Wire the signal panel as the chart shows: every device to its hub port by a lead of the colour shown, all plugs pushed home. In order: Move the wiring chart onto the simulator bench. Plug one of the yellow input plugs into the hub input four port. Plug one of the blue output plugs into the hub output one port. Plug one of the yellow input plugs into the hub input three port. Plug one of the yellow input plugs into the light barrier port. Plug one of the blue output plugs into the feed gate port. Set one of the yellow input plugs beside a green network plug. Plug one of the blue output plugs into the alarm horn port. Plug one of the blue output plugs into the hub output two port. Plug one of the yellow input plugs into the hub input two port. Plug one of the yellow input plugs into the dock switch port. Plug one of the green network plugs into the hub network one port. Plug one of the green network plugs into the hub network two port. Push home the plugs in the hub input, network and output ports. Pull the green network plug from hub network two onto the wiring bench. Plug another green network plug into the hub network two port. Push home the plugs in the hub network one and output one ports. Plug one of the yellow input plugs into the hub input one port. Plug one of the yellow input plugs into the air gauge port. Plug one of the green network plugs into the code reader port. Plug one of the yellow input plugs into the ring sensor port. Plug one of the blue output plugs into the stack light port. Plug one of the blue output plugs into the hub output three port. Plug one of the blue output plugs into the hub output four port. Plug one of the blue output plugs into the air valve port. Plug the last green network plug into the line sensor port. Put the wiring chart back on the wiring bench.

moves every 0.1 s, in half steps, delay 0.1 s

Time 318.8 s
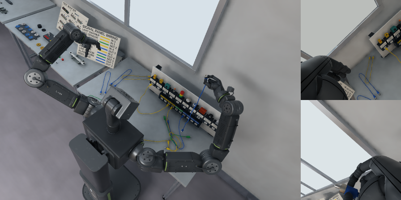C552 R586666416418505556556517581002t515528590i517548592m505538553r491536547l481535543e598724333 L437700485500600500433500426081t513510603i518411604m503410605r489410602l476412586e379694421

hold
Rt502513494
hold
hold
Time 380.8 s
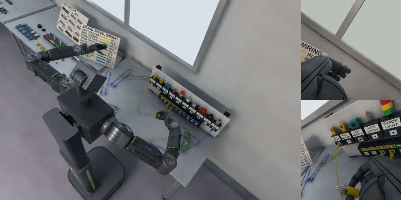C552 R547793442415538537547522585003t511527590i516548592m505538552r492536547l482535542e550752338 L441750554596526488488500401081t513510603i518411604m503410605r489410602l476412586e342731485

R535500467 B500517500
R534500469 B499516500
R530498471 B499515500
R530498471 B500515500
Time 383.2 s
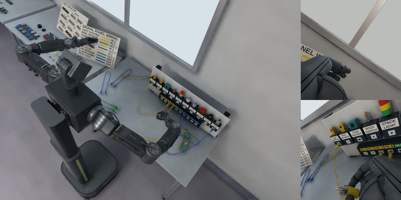C552 R548793441415538537547522585003t511527590i516548592m505538552r492536547l482535542e529750351 L422750570596526488488500401081t513510603i518411604m503410605r489410602l476412586e322731502

hold
hold
hold
R504498520499514496500
R509496543496530490500
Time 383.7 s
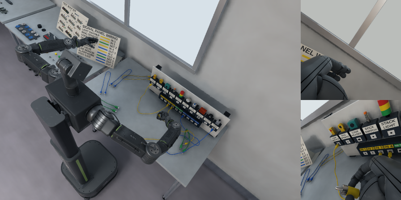C552 R548793441415538537547522585003t511527590i516548592m505538552r492536547l482535542e529750351 L422750570596526488488500401081t513510603i518411604m503410605r489410602l476412586e322731502

R513496560494542487500
R516496569492548485500t502508497i501493496
R516496572492550485500t502509496i501492495
R515496575492552485500t502510496i501491494
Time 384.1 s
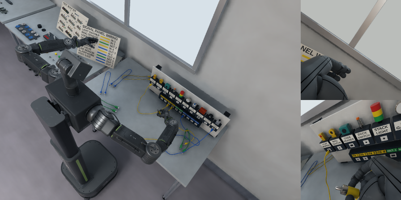C552 R550793449424544549561522576003t511527590i516548592m505538552r492536547l482535542e529749351 L422750570596526488488500401081t513510603i518411604m503410605r489410602l476412586e322731502

R517494576492552485500t502511495i502490493
R515492577492552485500t503512494i503489493
R513490574494548487500t503513494e523480541
R510488571495544488500i501490494
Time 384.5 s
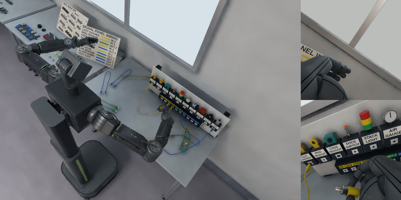C552 R554794461443552563581521555002t510527590i517547591m505538552r492536547l482535542e531748353 L422750570596526488488500401081t513510603i518411604m503410605r489410602l476412586e322731502

R510488571495544488500i502489494
R514492573492546488500
R517496573489552488500
R520502571488554489500
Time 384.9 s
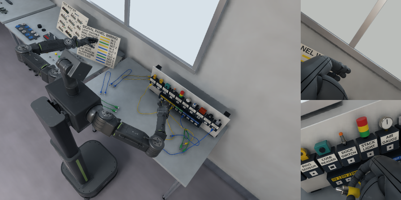C552 R556794472461558571592519535002t510528590i517547591m505538552r492536547l482535542e534748361 L422750570596526488488500401081t513510603i518411604m503410605r489410602l476412586e322731502

R516512563488554489500
R512522553486554491500
R506536540486554491500
R502550530486554494500
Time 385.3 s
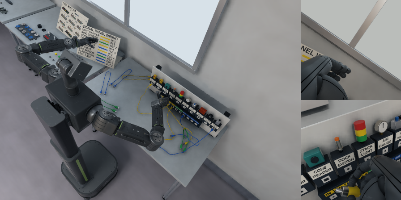C552 R559796482483565574598515509001t509528590i517547591m505538552r492536547l482535542e535756373 L422750570596526488488500401081t513510603i518411604m503410605r489410602l476412586e322731502

R499562520485554495500e487550581
R497572511483552496500e483548580
R496578504483552496500e478546581
R493582501482552497500
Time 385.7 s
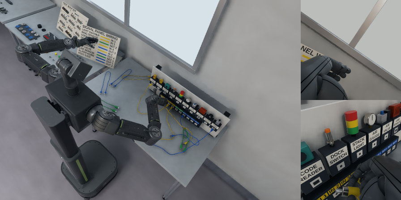C552 R560804486505571571597512481001t509528590i517547591m505538552r492536547l482535542e533764385 L422750570596526488488500401081t513510603i518411604m503410605r489410602l476412586e322731502

R493584501483552499500
R490584504483548502500e482510594
R490584504483548505500e499458613
R498578504481548503500t506512494i500490494e501428630
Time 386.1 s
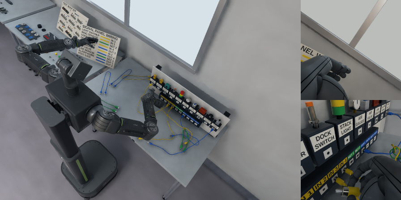C552 R560817487522576561589509456001t509528590i517547591m505538552r492536547l482535542e529770396 L422750570596526488488500401081t513510603i518411604m503410605r489410602l476412586e322731502

R512568508483546502500e488438628
R526554514487534501500e474468609
R533542525492522499500
R536532535
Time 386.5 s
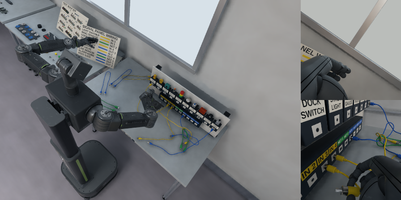C552 R561829488533581548576506436001t510528590i518547591m505538552r492536547l482535542e528762414 L422751570596526488488500401081t513510603i518411604m503410605r489410602l476412586e322731502

R536526538
R532520536500502500500
R523514525
R513508515
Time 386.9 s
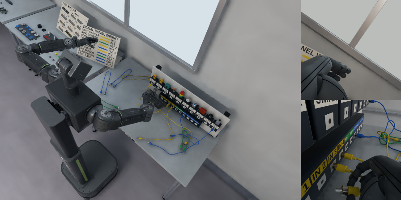C552 R566834494536582544573505432001t510528590i518547591m505538552r492536547l482535542e522764424 L422750570596526488488500401081t513510603i518411604m503410605r489410602l476412586e322731502

R507504505
Rt505511496i499490495
Rt505507498i499493497
Rt505506498i497495497
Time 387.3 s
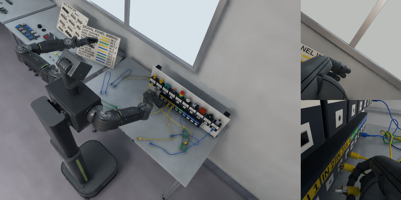C552 R568835496536582544573505432001t510528590i519547592m505538552r492536547l482535542e520765427 L422750570596526488488500401081t513510603i518411604m503410605r489410602l476412586e322731502

Rt504506498
Ri499493496
hold
hold
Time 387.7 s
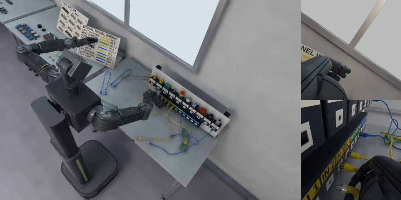C552 R568835496536582544573505432003t513528590i515549593m505538552r492536547l482535542e520765427 L422750570596526488488500401081t513510603i518411604m503410605r489410602l476412586e322731502

hold
hold
hold
hold
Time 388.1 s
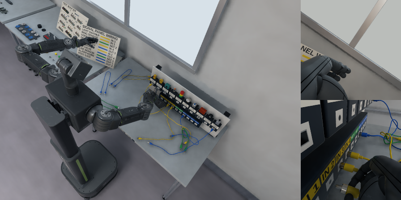C552 R568835496536582545573505432003t513527591i515548593m505538552r492536547l482535542e520765427 L422750570596526488488500401081t513510603i518411604m503410605r489410602l476412586e322731502

hold
hold
hold
hold
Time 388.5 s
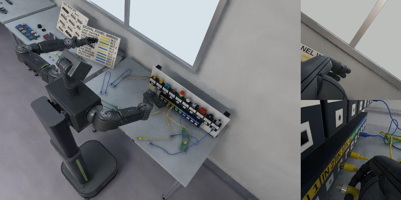C552 R568835496536582545573505432003t513527591i515548593m505538552r492536547l482535542e520765427 L422750570596526488488500401081t513510603i518411604m503410605r489410602l476412586e322731502

hold
hold
hold
hold
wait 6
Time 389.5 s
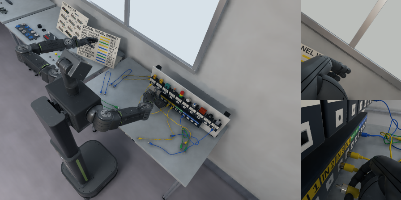C552 R568835496536582545573505432003t513527591i515548593m505538552r492536547l482535542e520765427 L422750570596526488488500401081t513510603i518411604m503410605r489410602l476412586e322731502

hold
hold
hold
hold
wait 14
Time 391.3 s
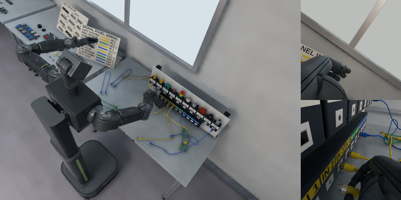C552 R568835496536582545573505432003t513527591i515548593m505538552r492536547l482535542e520765427 L422750570596526488488500401081t513510603i518411604m503410605r489410602l476412586e322731502

hold
hold
hold
hold
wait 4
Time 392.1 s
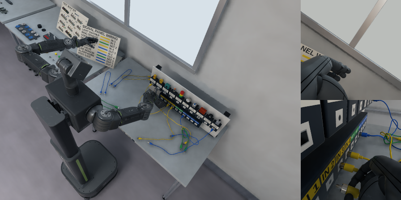C552 R568835496536582545573505432003t513527591i515548593m505538552r492536547l482535542e520765427 L422750570596526488488500401081t513510603i518411604m503410605r489410602l476412586e322731502

hold
hold
hold
hold
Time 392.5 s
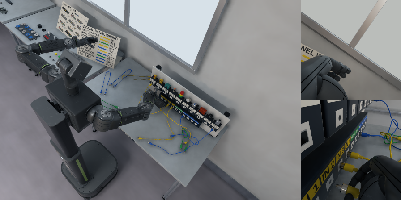C552 R568835496536582545573505432003t513527591i515548593m505538552r492536547l482535542e520765427 L422750570596526488488500401081t513510603i518411604m503410605r489410602l476412586e322731502

hold
hold
hold
hold
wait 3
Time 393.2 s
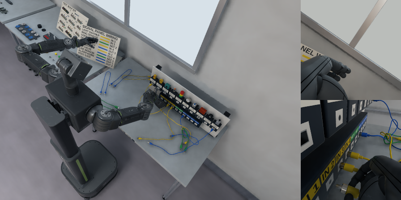C552 R568835496536582545573505432003t513527591i515548593m505538552r492536547l482535542e520765427 L422750570596526488488500401081t513510603i518411604m503410605r489410602l476412586e322731502

hold
hold
hold
hold
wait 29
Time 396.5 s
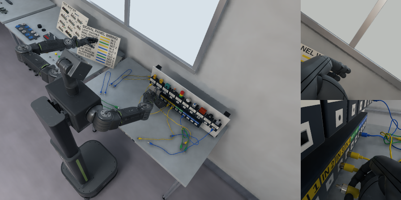C552 R568835496536582545573505432003t513527591i515548593m505538552r492536547l482535542e520765427 L422750570596526488488500401081t513510603i518411604m503410605r489410602l476412586e322731502

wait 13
R486492481504492499500
R472484463508482501500
R463476447513476499500
R461468438514472501500t502509497i502491496
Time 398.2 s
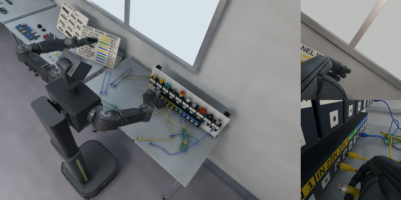C552 R566834494534581548576506436003t513527591i515548593m505538552r492536547l482535542e523764423 L422751571596526488488500401081t513510603i518411604m503410605r489410602l476412586e322731502

R463458431517468501500t502510496i502490495
R466448426518462503500t502511495i502489494e552474363
R475434421520458504500t502512494i501488492e542478342
R485420414521454505500t503513494i501487492e529480325
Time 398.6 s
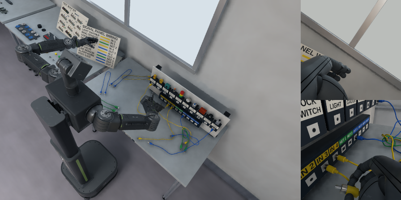C552 R560828484525577559586511450002t512528590i518548593m505538552r492536547l482535542e532761406 L422750570596526488488500401081t513510603i518411604m503410605r489410602l476412586e322731502

R495408413524452506500t504513494i499487492e516470320
R501404411524450506500
R502402412522450507500
R504402417522450507500
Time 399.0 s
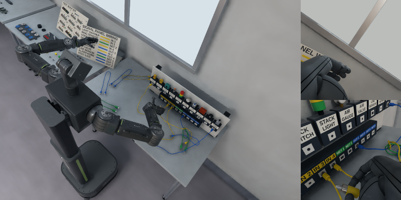C552 R559815472506570571595518473002t512528590i515548593m505538552r492536547l482535542e536757380 L422750570596526488488500401081t513510603i518411604m503410605r489410602l476412586e322731502

R503402422521450508500
R506400431524450508500
R506400441525450507500
R509402450528452505500
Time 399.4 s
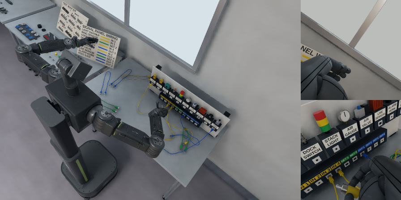C552 R559801461485562577597524500002t513528590i515548593m505538552r492536547l482535542e533746359 L422750570596526488488500401081t513510603i518411604m503410605r489410602l476412586e322731502

R509408459528458505500
R510414469527464503500
R513422475527470503500
R514426480524472503500
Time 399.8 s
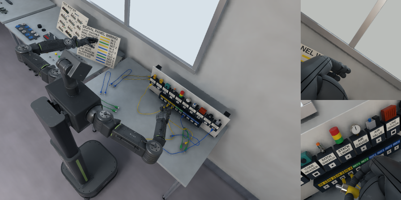C552 R559788455465551579594525525002t513528590i515548593m505538552r492536547l482535542e529738348 L422750570596526488488500401081t513510603i518411604m503410605r489410602l476412586e322731502

R514428482524472503500
R511426482522472504500
R511418482525466507500t503512494i503488492
R510406481528462510500t503513494i503487492
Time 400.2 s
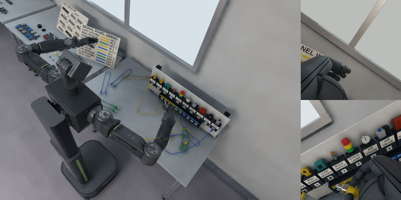C552 R561777452453542578588524540002t513528590i515548593m505538552r492536547l482535542e527736344 L422750570596526488488500401081t513510603i518411604m503410605r489410602l476412586e322731502

R510398481532458512500
R507390483533458513500
R501386486529464512500
R495382488522472510500
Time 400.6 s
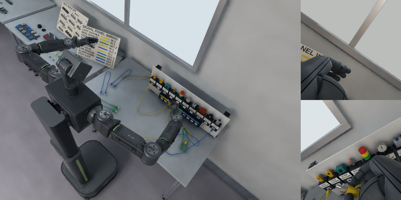C552 R562762449436528571577522561002t513528590i515548593m505538552r492536547l482535542e527735344 L422750570596526488488500401081t513510603i518411604m503410605r489410602l476412586e322731502

R486378494515480508500
R480378496511486506500
R477378499509488508500
R477380501508488506500
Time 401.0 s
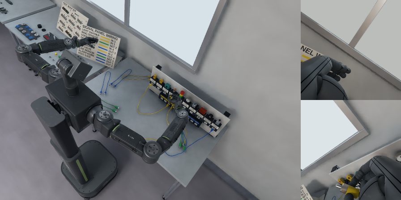C552 R560744448427519566569519570002t513528590i515548593m505538552r492536547l482535542e528734345 L422750570596526488488500401081t513510603i518411604m503410605r489410602l476412586e322731502

R476378503508490506500
R476378503508490506500e507482517
R476378503509490508500e509480519
R476378503509490508500e511480525
